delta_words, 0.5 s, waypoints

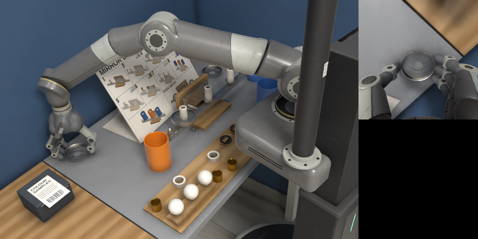R -452 925 1041, -1 100 0, -100 -1 8, 86, tips 0 -57 176, 30 48 178, 0 53 178, -30 48 178. Base. Camera 948, -6 62 78, 100 9 0

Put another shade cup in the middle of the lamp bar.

R right 1 up 29 ccw 1 close 18t500519499i500490499m500484499r500488499 B500500500
